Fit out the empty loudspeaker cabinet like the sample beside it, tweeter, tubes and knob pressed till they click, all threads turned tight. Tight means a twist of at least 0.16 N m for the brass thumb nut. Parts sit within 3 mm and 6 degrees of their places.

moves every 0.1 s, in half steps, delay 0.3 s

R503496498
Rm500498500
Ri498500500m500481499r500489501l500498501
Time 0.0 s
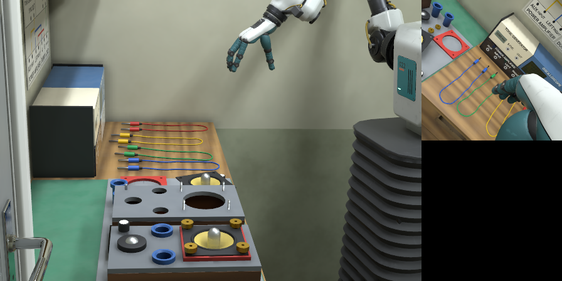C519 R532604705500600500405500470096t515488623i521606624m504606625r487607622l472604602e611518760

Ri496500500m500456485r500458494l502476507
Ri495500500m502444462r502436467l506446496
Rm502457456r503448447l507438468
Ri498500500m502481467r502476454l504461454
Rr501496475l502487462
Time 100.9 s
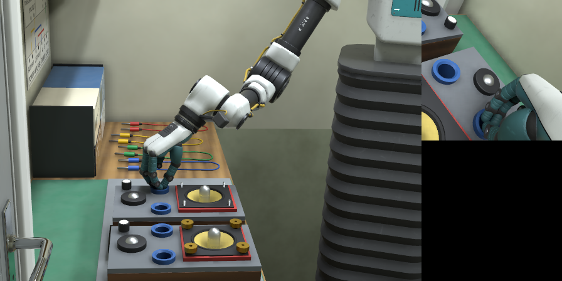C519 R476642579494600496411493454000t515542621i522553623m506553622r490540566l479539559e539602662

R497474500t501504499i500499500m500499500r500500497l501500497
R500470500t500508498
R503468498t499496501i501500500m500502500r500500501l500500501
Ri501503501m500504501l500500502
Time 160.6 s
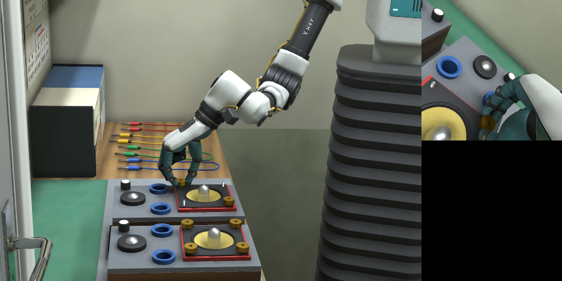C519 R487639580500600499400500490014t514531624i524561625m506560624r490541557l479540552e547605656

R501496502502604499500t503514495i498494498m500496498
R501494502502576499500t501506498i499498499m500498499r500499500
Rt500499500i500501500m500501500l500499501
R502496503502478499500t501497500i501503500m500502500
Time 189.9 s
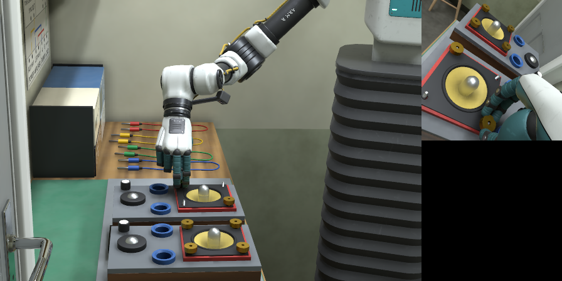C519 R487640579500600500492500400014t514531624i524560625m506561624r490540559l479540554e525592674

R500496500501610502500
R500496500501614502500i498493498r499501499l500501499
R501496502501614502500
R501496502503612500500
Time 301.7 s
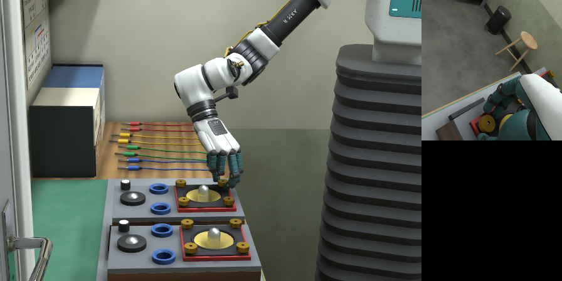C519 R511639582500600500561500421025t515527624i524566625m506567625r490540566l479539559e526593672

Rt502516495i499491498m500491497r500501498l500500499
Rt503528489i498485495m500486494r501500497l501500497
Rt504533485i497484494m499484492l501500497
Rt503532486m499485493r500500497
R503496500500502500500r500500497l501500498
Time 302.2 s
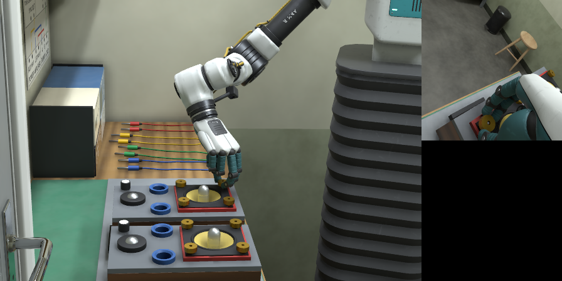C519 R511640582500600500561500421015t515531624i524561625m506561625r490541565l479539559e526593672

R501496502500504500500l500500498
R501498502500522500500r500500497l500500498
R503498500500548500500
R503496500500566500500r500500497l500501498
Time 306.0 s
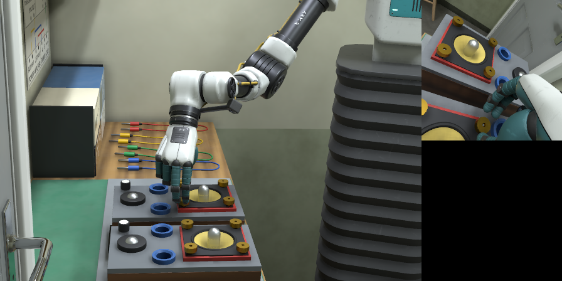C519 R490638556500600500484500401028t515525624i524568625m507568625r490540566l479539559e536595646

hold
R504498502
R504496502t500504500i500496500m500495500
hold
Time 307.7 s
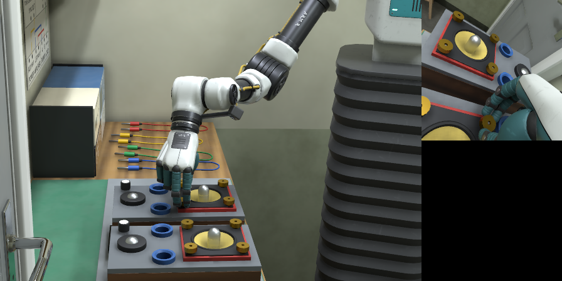C519 R490640556500600500474500404015t514531624i524561625m507561625r490540561l479540555e538596647

R501496502501570502500t507522492i498492497m499486494r500501497l500501498
R500496503501570502500l500501498
R500496503501572502500i499494498m499485493
R500496503500572500500t508522492r499501499l500501499
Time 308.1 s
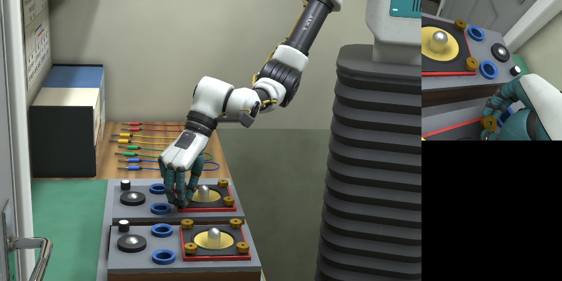C519 R490640556500600499435500424014t512532624i523559624m507562626r490540559l479540553e545599645

R500496503500570500500
R500496503501568502500
R501494504501542502500t510522492m498484493r500502499
R501494504500516500500
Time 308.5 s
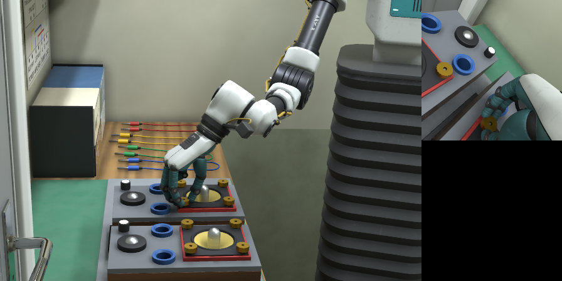C519 R490640555500600499406500465013t511532623i523558624m508563626r490541557l478542551e552599636

hold
Rt513522492
Rt510517495i499496499m499488495
R501496504500502500500t503506499i499498500m500496499
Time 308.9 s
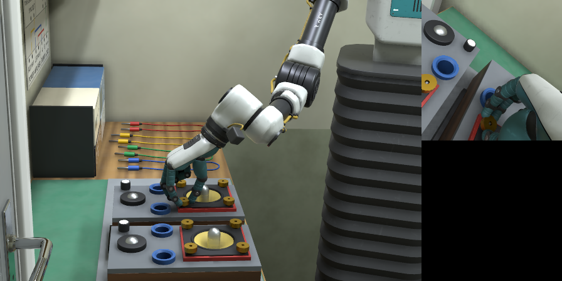C519 R490640555500600500400500490012t510532623i524558624m506562626r490543556l478542551e554595629

R501496502500498500500t499499500i500501500m500501500
R501496502500462500500t499497500i500503500m500504500
R501498504500420500500t500495500i500505500m500505500
R502496503500402500500t502495500i500508500m500507499r500498504l501498502
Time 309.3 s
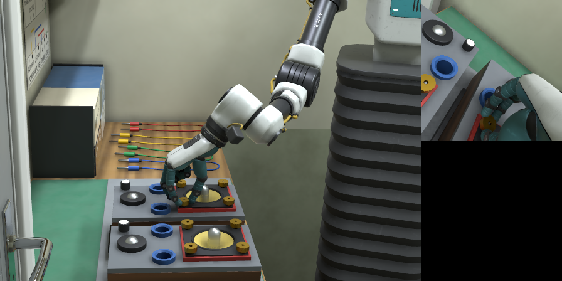C519 R490640556500600500400500490014t510531624i524559625m506562626r490543556l478542551e554595629

R503494500500398500500t504495500i499508500m500504499r500499503l500499503
R504496499497398500500i499504501r500498507l501498506
R504494499497406500500t503499500r500500504
R504494499497440500500r500499503l500500503
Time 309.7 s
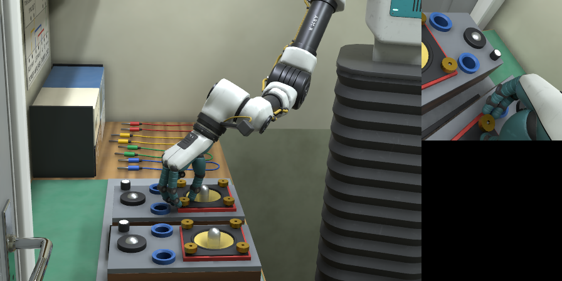C519 R490640556500600501420501441025t511526624i524565624m506568625r490542558l479541552e550599639

R503494498497476500500t500501501r500500502l500500502
R504494499r500500502l500500502
Rt500505500i500495500m500495500r500499503
Rt500505500m500491500
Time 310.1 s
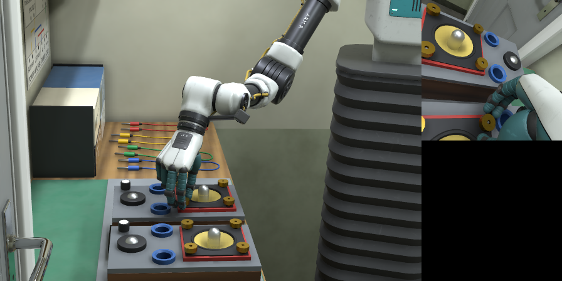C519 R490640556500600500461500408029t515524624i523568625m506569625r490541563l478540557e540597646

Rt500505500i500495500m500496500
Rt500504500i500495500m500496500
Rt500504500m500501500
Rt501506498i500497499m500496499r500501499
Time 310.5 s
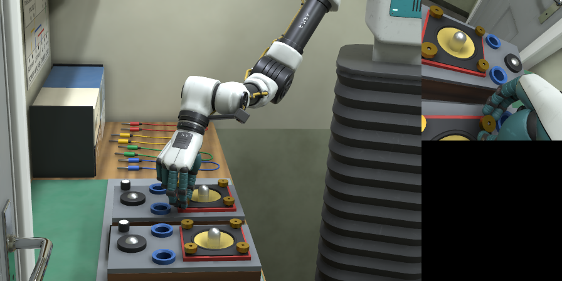C519 R490640556500600500462500408020t515529624i523564625m506563625r490540566l479540559e540597646

Rt501514495i499494497m500493497r500500497l500500498
Rt502520492i498491496m499490495
Rm499490496r500500497l501500497
R503494500500502500500t502520493i499491497r500500497
R503494500500508500500r500500497l501501498
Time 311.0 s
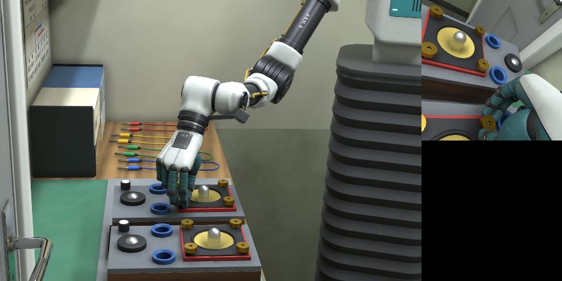C519 R490640556500600500462500408015t515531624i524561625m506562625r490540564l478540558e540597647

R503494500500532500500i499490497r500500497l500501498
R503494500500558500500t502520493m500491496r500500497l500500498
R503494500500570503500t503521493m500490496l500500498
R501496502500572503500r500501498l500501498
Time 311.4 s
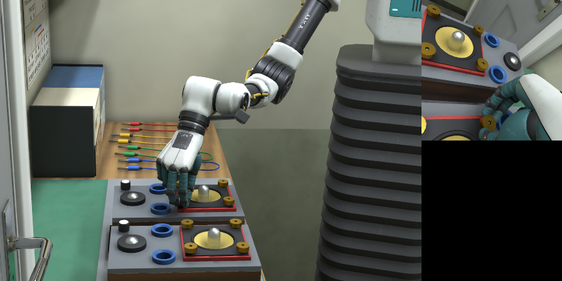C519 R490640556501600500453500412013t514532624i524560625m505560624r490540560l479540555e542598646

R501496502500572500500t508521493l500501498
R500496503500572500500t511522493i497492497m500488495r500501498l500501498
R500496503500574500500
R503494500500568500500t514521493i497491497r499501499
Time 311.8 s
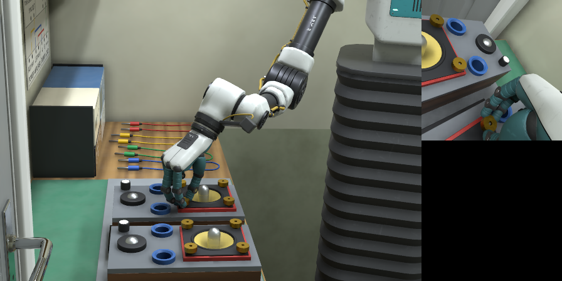C519 R490640556500600499419500441012t508533623i525559625m506562625r490540558l479541553e549600641

R503494498501544502500t515521492i497489496m500492496
Rt517520493r499502499
R503494500500504500500
Rt518520493i497490496m499491496
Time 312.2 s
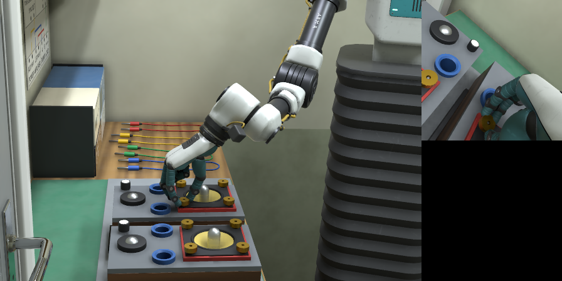C519 R490640556500600500401500489011t507533623i524560625m506559625r490541556l478541551e554595630

Rt514515495i498492497m499493497
R503496500500504500500t502506499i499497499m500497499
R501496502500502500500t493500499i500501500m501501500r500499500
R501496502500488500500t494498499i500504500m501503500
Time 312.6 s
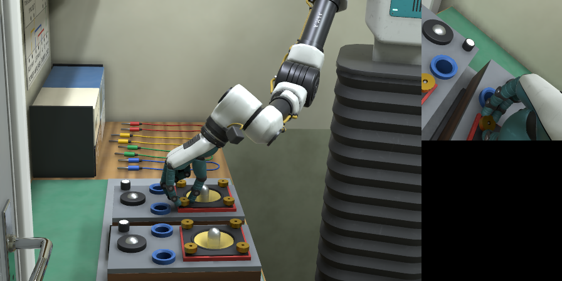C519 R490640556500600500401500490013t514532624i524560625m506560625r490543556l478542551e555595629

R501496502500472500500t496496499i500506500m500504499
R502496503500462500500t502494500i500508500m500507500r500499504l500499504
R502496503500460500500t506494500i500505500l500499503
R501496502500462500500t506497501r500499507l501498506
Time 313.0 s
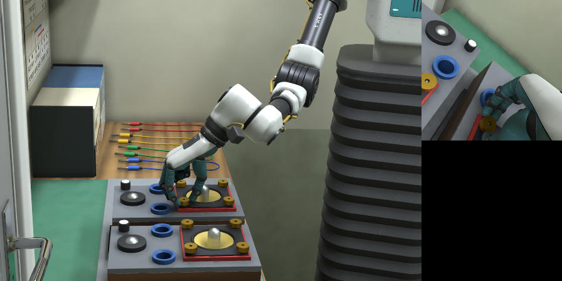C519 R490640556500600500402500481019t508529623i524563625m507564625r490542556l478542551e554596631

R503496500500458500500t504500501m500501500l501499504
R504498502500434500500r500500504l500500503
R504496502500414500500m500499500r500500502l500500502
R502494503498436501500r500500502
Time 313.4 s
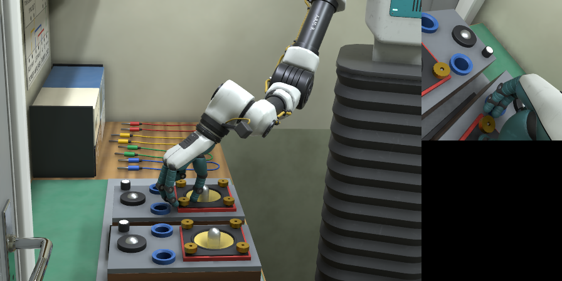C519 R490640556500600500410500457029t513524624i524568625m507569625r490540562l478540556e552598636

R501496502497474500500t501500500r500500502
R503496500499494498500l501500501
Rt501505500i500497500m500496500
Rt500511500i500490500m500489500
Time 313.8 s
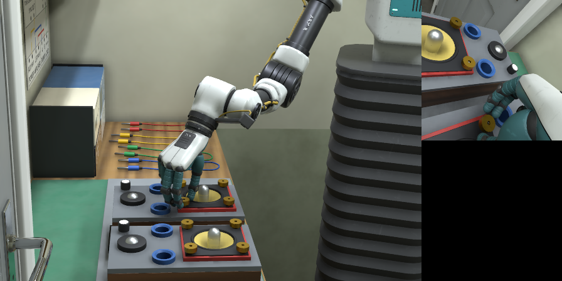C519 R490640556500600500439499421028t514525624i524568625m507568625r490540565l478539559e545599645

Rt500508500i500492501m500493500
Rt500507498i499499500m500498499r500500499
Rt502518493i498497498m499495496r500500497l500500498
Rt503527488i498491495m499489494
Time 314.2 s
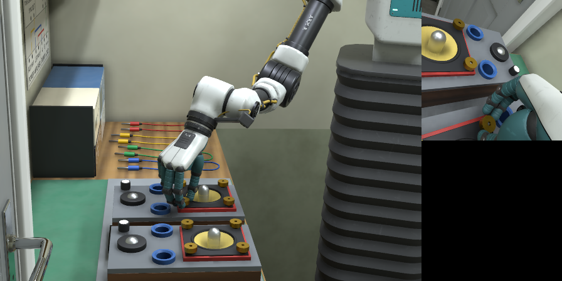C519 R490640556500600500439500420017t515530625i524563625m507562626r490540566l479539559e545599645

Rt503529487i498488495m499488494r500500497l501500497
R500494500500502500500i498488495m499488494r500500497
R500494500500508500500l501501498
R500494500500530503500r500500497l500500498
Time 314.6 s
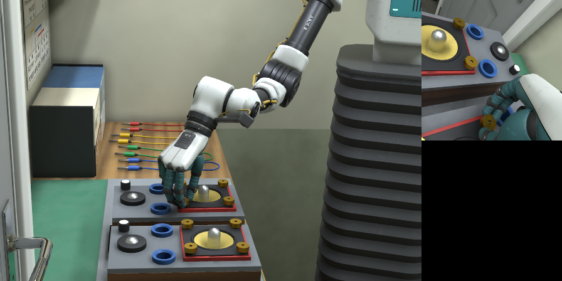C519 R490640556500600500439500420014t515533623i523562624m506562624r490540563l479540557e545599645

R502494499500556503500l500500498
R500494497500572500500
R500494497500576500500t507527488r500501497l500501498
R499494498501574502500
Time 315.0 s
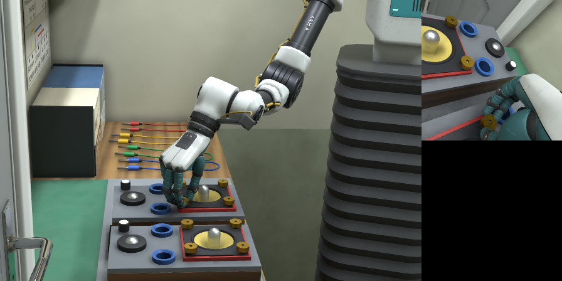C519 R490640556500600500429500430013t513533623i523562624m505562624r490540560l479540555e546600644

R499494498501572502500t512528488i499491497m500486494l500501498
R498494501501546502500
R498494504500520503500t511527488i499494498m500484493r500501499l500501498
hold
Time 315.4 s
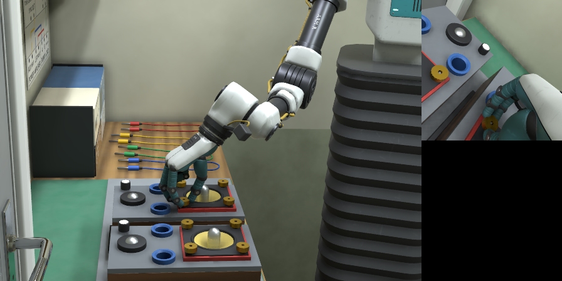C519 R491640555501600500403501475012t510534623i523558623m505564624r490541558l478541553e553597633

hold
Rt510523491i499496498m499486494r500501499
Rt504509497i500498499m499495498r499500500
Rt500499500i500501500m500501500r500499500
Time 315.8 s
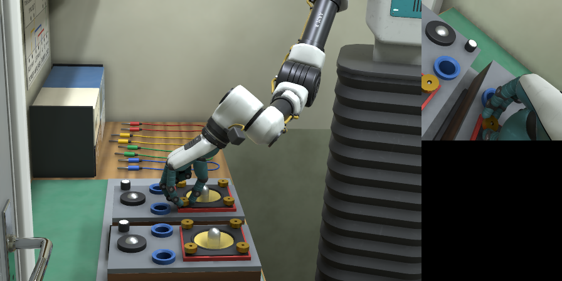C519 R490640555500600500401500490012t510533623i523557623m507564624r490542556l478542551e555595629

Rt500497500i500503500m500503500r500499501l500500501
Rt500496500i500505500m500505500
Rm500504500
Rm499500500
Ri500499500m500498500
R504494502
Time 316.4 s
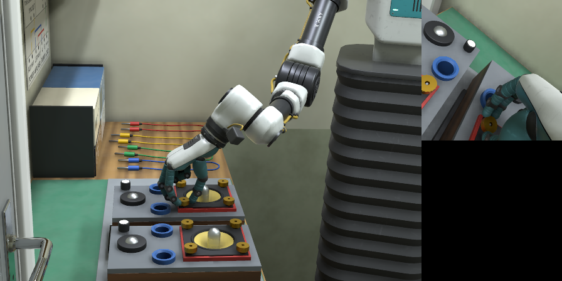C519 R490640555499600500400499490021t509529623i523561623m507568625r490541557l478542551e555595629

R504480502t501499500i500499500
R502466506500496500500t503498501i500503502m500500501r500500502l500500502
R499462521500486500500i500504502
R499470538502476499500t503498501i500505501m499501500r500499506l501497504
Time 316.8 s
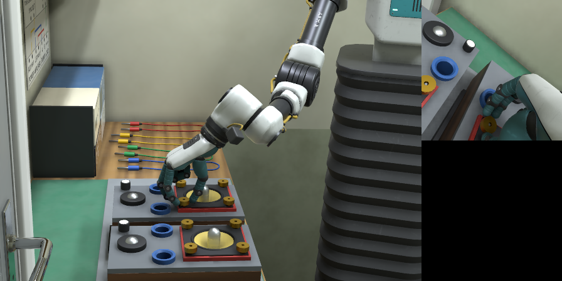C519 R490639555499600500400499490021t509528623i523561623m507567625r490541557l478542551e555595629

R496478551500470500500t503499501i500503501l500499503
R496486556500466500500i500503501r500500504l501497504
R497494561500466500500r500500502
R497498561500466500500i500501500r500500502l501499503
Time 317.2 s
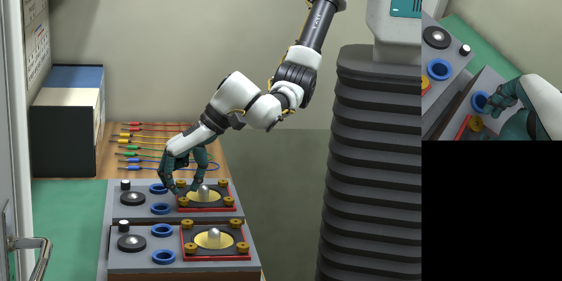C519 R489633560500600500402500478026t513526624i523566625m507568625r490541561l478540555e551599638

R496502556500468500500r500500502
R497506548499472498500r500500502
R501512534499478498500
R502516519500486500500l500500501
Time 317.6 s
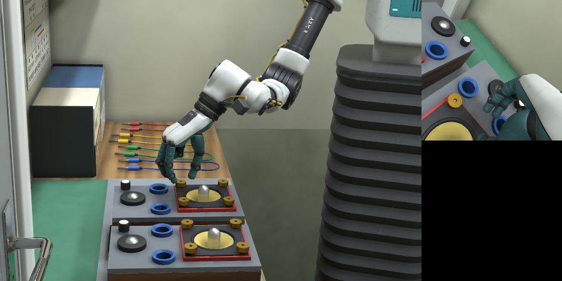C519 R488632573499600500411499455028t515525625i523568626m506568625r490540565l479538558e544603657

R501520507
R501522502502498499500
R503520500
R503514500500500500500
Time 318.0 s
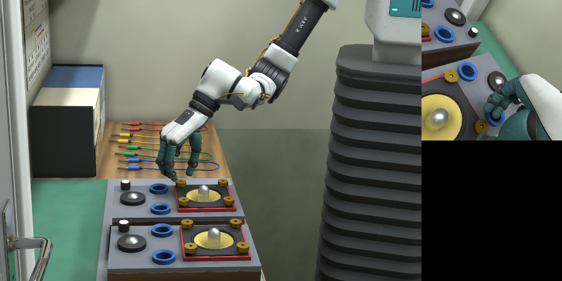C519 R487635579500600499418499443028t515525625i523568625m506568625r490540566l479539559e540603666

R503506500
hold
hold
R502498499t501500500
